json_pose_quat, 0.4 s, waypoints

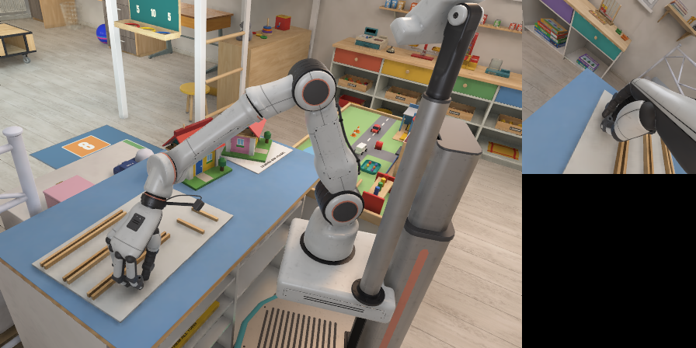R 528 288 34, 0 0 -100, 30 95 0, 5, tips 23 59 176, 31 87 178, 5 84 176, -14 57 94, -30 56 84. Base. Camera 146 918 819, 13 -83 -53, -97 -21 9
{"arm": {"position": [0.528, 0.288, 0.034], "rotation": [0.001, -0.154, -0.988, 0.002], "gripper": 0.005, "thumb": [0.023, 0.059, 0.176], "index": [0.031, 0.087, 0.178], "middle": [0.005, 0.084, 0.176], "ring": [-0.014, 0.057, 0.094], "little": [-0.030, 0.056, 0.084]}, "base": [0.000, 0.000, 0.000]}

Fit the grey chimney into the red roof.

{"arm": {"position": [0.531, 0.271, 0.057], "rotation": [0.001, -0.179, -0.984, 0.002], "gripper": 0.000, "thumb": [0.022, 0.073, 0.171], "index": [0.031, 0.080, 0.176], "middle": [0.006, 0.080, 0.174], "ring": [-0.014, 0.057, 0.095]}}
